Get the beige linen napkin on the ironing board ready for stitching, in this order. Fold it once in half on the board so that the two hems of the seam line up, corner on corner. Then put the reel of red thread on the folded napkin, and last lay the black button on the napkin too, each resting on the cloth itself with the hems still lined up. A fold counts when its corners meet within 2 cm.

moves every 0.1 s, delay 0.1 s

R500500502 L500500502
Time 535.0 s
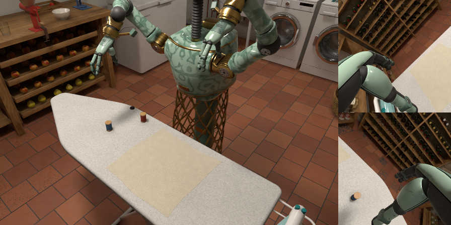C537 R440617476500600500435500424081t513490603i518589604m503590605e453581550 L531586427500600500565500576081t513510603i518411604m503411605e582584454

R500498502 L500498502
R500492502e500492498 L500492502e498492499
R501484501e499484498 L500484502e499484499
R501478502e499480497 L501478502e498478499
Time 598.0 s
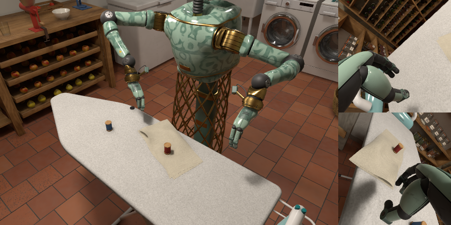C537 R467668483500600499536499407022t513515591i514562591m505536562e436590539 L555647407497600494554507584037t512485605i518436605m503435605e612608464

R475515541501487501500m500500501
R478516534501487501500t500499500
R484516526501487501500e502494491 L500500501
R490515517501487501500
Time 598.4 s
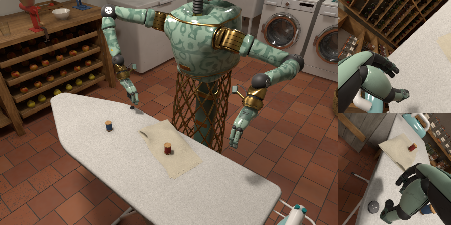C537 R458674500500600499554499416022t513515590i514563591m505536562e435586547 L555647407497600494554507584037t512485605i518436605m503435605e612608464

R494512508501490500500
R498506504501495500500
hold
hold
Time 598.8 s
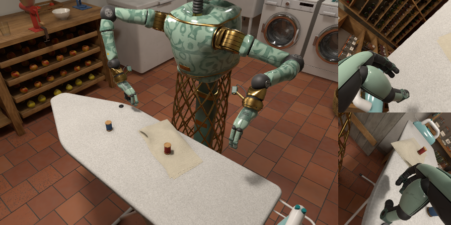C537 R456678503500600500563500423022t513515590i514563591m505536563e436586542 L555647406497600494554507584037t512485605i518436605m503435605e612608464

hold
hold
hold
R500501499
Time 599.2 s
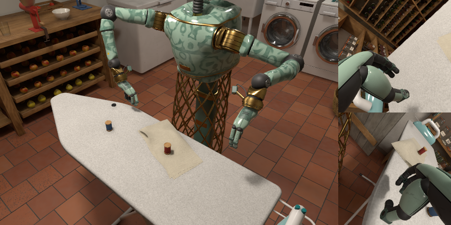C537 R456678503500600500563500423022t513515590i514563591m505536563e436586542 L555647407497600494554507584037t512485605i518436605m503435605e612608464

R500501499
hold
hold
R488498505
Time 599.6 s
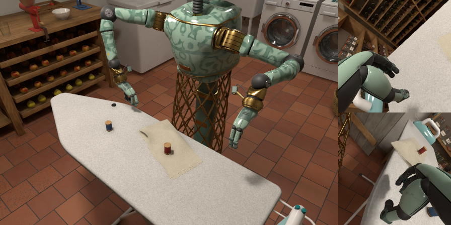C537 R456679502500600500563500423022t513515590i514563591m505536563e436586542 L555647406497600494554507584037t512485605i518436605m503435605e612608464

R474497508499501500500
R462499512500502500500
R456500514500502500500
R461501512
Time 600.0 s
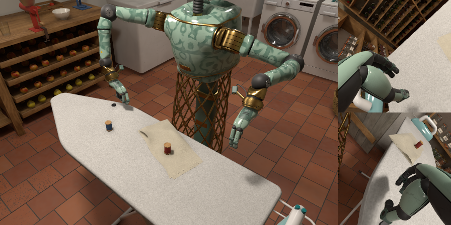C537 R443678506500600500562500421022t513515590i514563591m505536563e436585541 L555647407497600494554507584037t512485605i518436605m503435605e612608464

R472502510500501501500
R486502506
R496501502
R500500501
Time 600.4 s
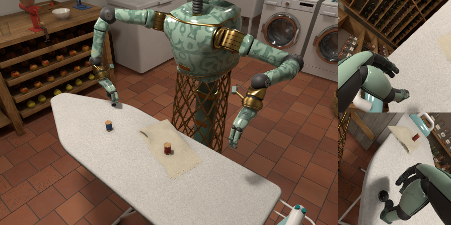C537 R433678509500600500561500421022t513515590i514563591m505536563e436587541 L554647407497600494554507584037t512485605i518436605m503435605e612608464

hold
hold
hold
R500508501
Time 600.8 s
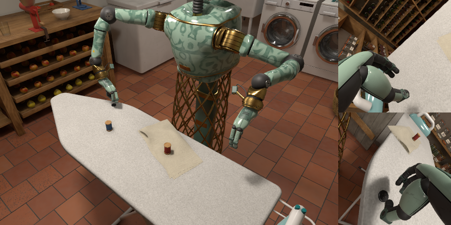C537 R433678509500600500561500421022t513515590i514563591m505536563e436587541 L555647407497600494554507584037t512485605i518436605m503435605e612608464

R500515501
R500514501
R500510501
R501506501
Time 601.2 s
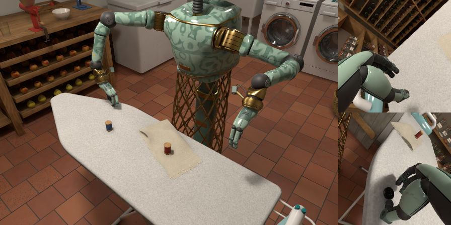C537 R433684509500600500561500421022t513515590i514563591m505536563e436591540 L554647407497600494554507584037t512485605i518436605m503435605e612608464

hold
hold
hold
hold
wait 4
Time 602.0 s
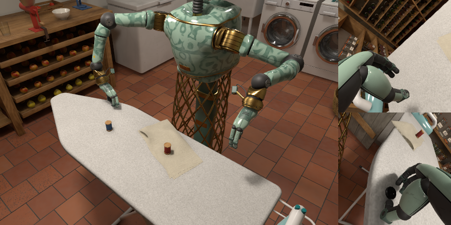C537 R433685509500600500561500421022t513515590i514563591m505536563e435593539 L554647407497600494554507584037t512485605i518436605m503435605e612608464

Rt501503500i501496500
Rt501504500i501495500
hold
Rt500503500i500495500
Rt500502500i500495500
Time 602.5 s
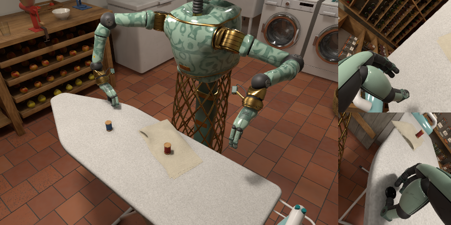C537 R433685509500600500561500421016t514519590i514559591m505536563e435593539 L555647407497600494554507584037t512485605i518436605m503435605e612608464

Rt500502500i500495500
Rt501503500i501495500
Rt501503500i501495500
Rt501503500i501495500
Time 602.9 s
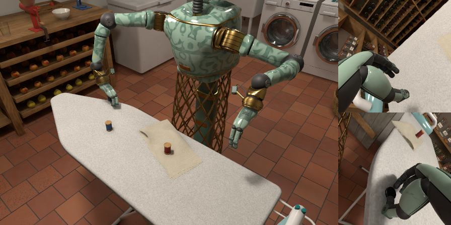C537 R433685509500600500561500421010t514522590i515553591m505536562e435593539 L555647407497600494554507584037t512485605i518436605m503435605e612608464

Rt500500499i500499500
Rt500503499i500497499m500500498
Rt500504499i500497498m500500497
hold
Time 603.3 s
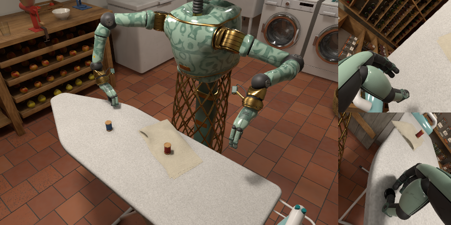C537 R433685509500600500561500421006t515524590i515550591m505536561e435593539 L555647407497600494554507584037t512485605i518436605m503435605e612608464

Rt500501501i500498501m500500502
Rt500503501i500497502
Rt500503501
Rt500504500i501496500
Rt500505500
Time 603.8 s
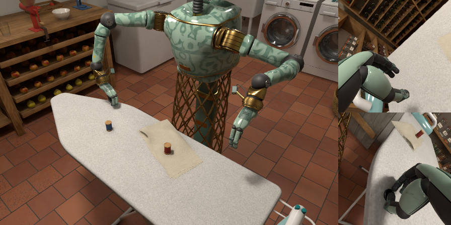C537 R433684509500600500561500421000t515528590i516546591m505536562e435592539 L555647407497600494554507584037t512485605i518436605m503435605e612608464

Ri500497500
Rt500504500
R500499502t500504500
R498496504t500502500i500501500
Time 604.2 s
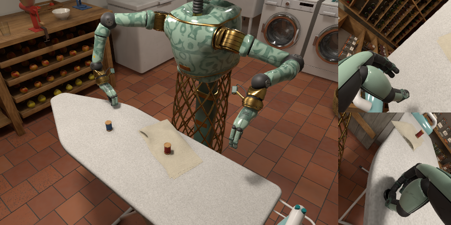C537 R433684509500600500561500421000t515533591i516543591m505536562e435592539 L555647407497600494554507584037t512485605i518436605m503435605e612608464

R498496504t500491501i499511500
Rt499483499i498517499
Rt499485499i498516500
Rt499489500i498511500
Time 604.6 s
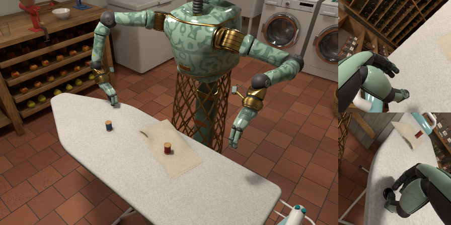C537 R432683510500600500561500421005t514526591i515552592m505536563e435591540 L554647407497600494554507584037t512485605i518436605m503435605e612608464

Rt499495500i499506500
Rt500497500
hold
hold
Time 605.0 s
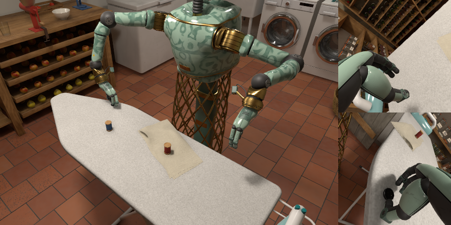C537 R432683509500600500561500421022t513515591i513564592m505536563e435591540 L555647407497600494554507584037t512485605i518436605m503435605e612608464

hold
hold
hold
R501499502
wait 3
R500502501
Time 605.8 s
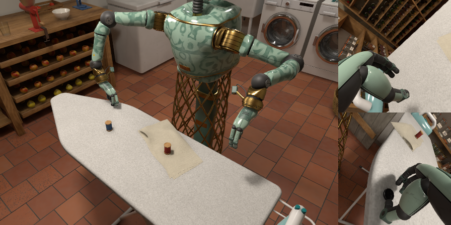C537 R432683510500600500561500421022t513515591i513564592m505536563e435591540 L555647407497600494554507584037t512485605i518436605m503435605e612608464

R499504502
R499503502
R499502502
hold
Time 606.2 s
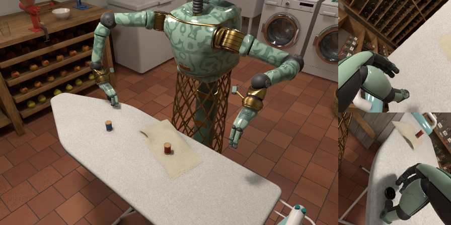C537 R432684510500600500561500421022t513515591i513564592m505536563e435592540 L555647407497600494554507584037t512485605i518436605m503435605e612608464

R501501501
hold
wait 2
R500501502
hold
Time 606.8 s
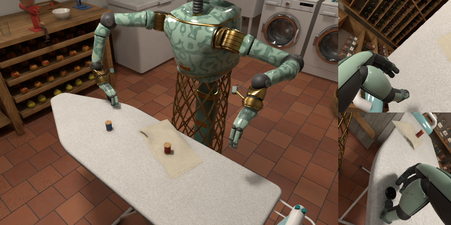C537 R432685510500600500561500421022t513515591i513564592m505536563e435593540 L555647407497600494554507584037t512485605i518436605m503435605e612608464

hold
hold
R500502501
R500503501
R501502501
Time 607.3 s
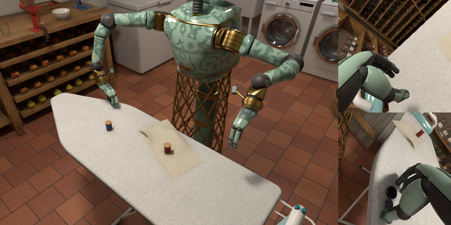C537 R432685510500600500561500421022t513515591i513564592m505536563e435593540 L555647407497600494554507584037t512485605i518436605m503435605e612608464

hold
hold
Rt500504500i500496501
Rt501505500
Ri501495500
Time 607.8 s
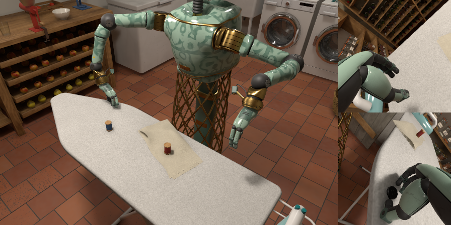C537 R432685510500600500561500421020t514517591i514562591m505536563e435594540 L555647407497600494554507584037t512485605i518436605m503435605e612608464

Ri501495500
Rt500502500i501495500
Rt500502500i500495500
Rt500502500i500495500
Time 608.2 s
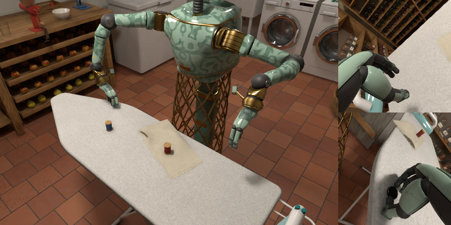C537 R432686510500600500561500421013t514521591i515556591m505536563e435594540 L555647407497600494554507584037t512485605i518436605m503435605e612608464

Rt500503500i500495501
Rt500500499i500499499m500500499
Rt500502498i500498498m500500498
Rm500500497
Rt500504499i500496499
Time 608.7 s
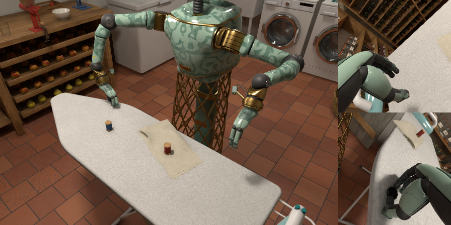C537 R432686510500600500561500421011t514521590i515554591m505536562e435594540 L555647407497600494554507584037t512485605i518436605m503435605e612608464

Rm500500497
hold
R500501501m500500497
hold
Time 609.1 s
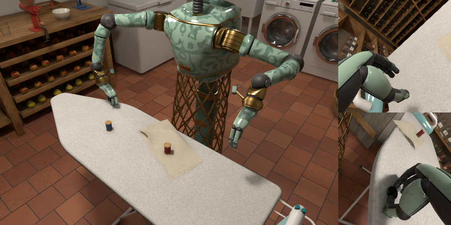C537 R432685510500600500561500421010t514523590i515554591m505536558e435594540 L555647407497600494554507584037t512485605i518436605m503435605e612608464

R500500501
R501497500m500501498
R502494499
R504492498
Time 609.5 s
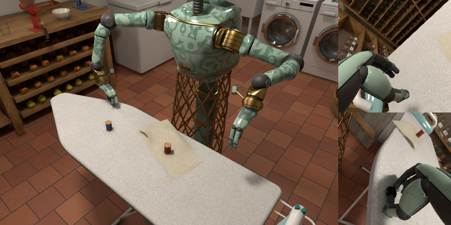C537 R432685510500600500561500421010t514523591i515554592m505537555e435593540 L554647406497600494554507584037t512485605i518436605m503435605e612608464

R507490495500501500500t500502499
R513488489500506500500t500501499i500497499
R519487482500510500500m500500501
R526487473500513500500m500500502
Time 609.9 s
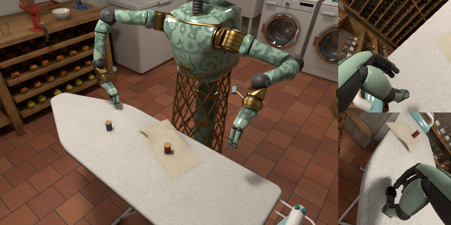C537 R436680505499600500556501417010t514523591i515554592m505537555e436588539 L554647407497600494554507584037t512485605i518436605m503435605e612608464

R532489467500513500500
R535492465499513499500
R536494465499513499500
R537496466500512499500e493536510
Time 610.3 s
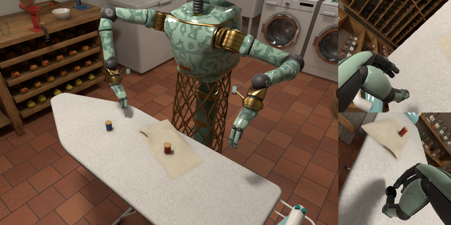C537 R450676490499600500538501408010t514523590i515554592m505537557e437585539 L555647406497600494554507584037t512485605i518436605m503435605e612608464

R535498466500513500500i501496498e498541497 Le499499498
R533499464498514500500t500503499i501495498m500500499e504537483
R534500463498514500500
R535503463499514500500m500500498
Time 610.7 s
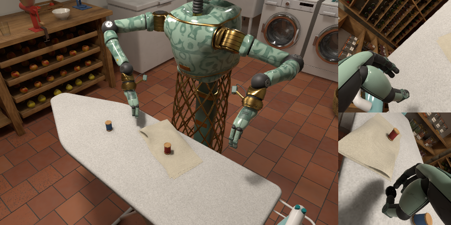C537 R466675474499600501520501402010t514523591i515554592m505537556e436601538 L554647407497600494554507584037t512485605i518436605m503435605e612608464

R536505463499514500500
R536507464498513499500
R534510465498513499500
R528512471499514500500
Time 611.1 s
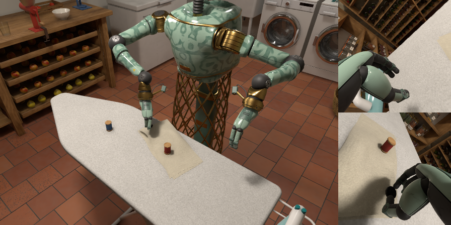C537 R481677457500600501499501400010t514523591i515554592m505537555e445611521 L555647406497600494554507584037t512485605i518436605m503435605e612608464

R523513478499514500500
R516513485499513500500
R509512491499512500500
R504509496499508500500
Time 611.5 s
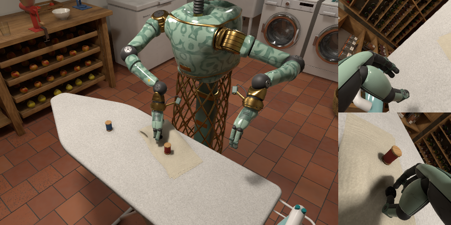C537 R490683447500600501479501402010t514523591i515554592m505537555e458618510 L555647406497600494554507584037t512485605i518436605m503435605e612608464

R501506500t500502499i500497499m500500501
R500503502
R500501502m500500502
hold
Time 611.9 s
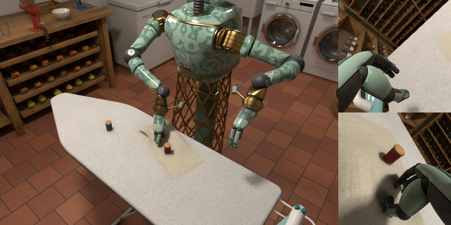C537 R491685446500600501474501403010t514523591i515554592m505537555e461620508 L555647407497600494554507584037t512485605i518436605m503435605e612608464

hold
hold
hold
hold
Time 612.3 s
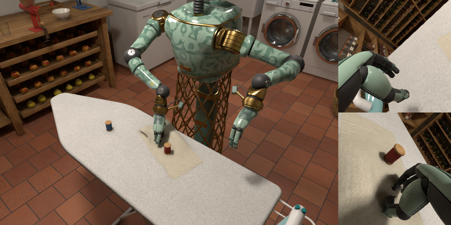C537 R491685446500600501474501403010t514523591i515554592m505537557e461620508 L555647406497600494554507584037t512485605i518436605m503435605e612608464

hold
R500499501
R500498501
R500497502
hold
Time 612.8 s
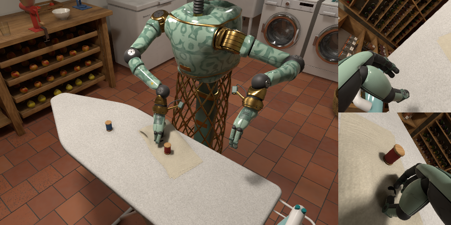C537 R491685446500600501474501403010t514523591i515554592m505537557e461620508 L555647406497600494554507584037t512485605i518436605m503435605e612608464

R500499502
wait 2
R500499502
R500498502t500501499
Rt500501500i500499500
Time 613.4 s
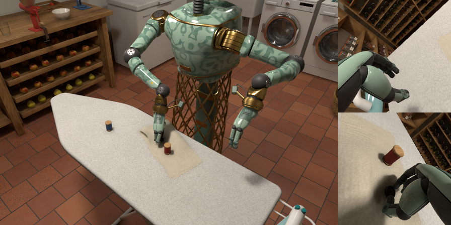C537 R491684446500600501474501403010t514523591i515554592m505537557e461620508 L555647406497600494554507584037t512485605i518436605m503435605e612608464

Rt500499500i500501500
Rt500497500i500502500
Rt500496500i500504500
Rt499495500i499507500m500500503
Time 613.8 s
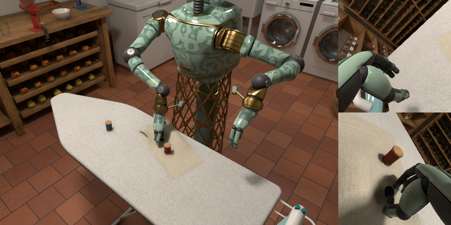C537 R491684446500600501474501403011t514522591i515554592m505537557e461620508 L555647406497600494554507584037t512485605i518436605m503435605e612608464

Rm500499504
Rm500499504
R500499502t500497500i500504500m500500503
R500495502t499491501i499511502
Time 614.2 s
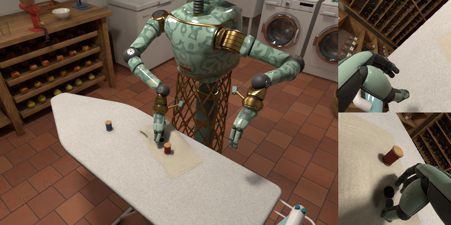C537 R491684446500600501474501403019t513517591i514561592m505536560e461620508 L555647406497600494554507584037t512485605i518436605m503435605e612608464

R499489502t499489504i499512504
R499479504
R498469508t500495503
R495461515500503500500
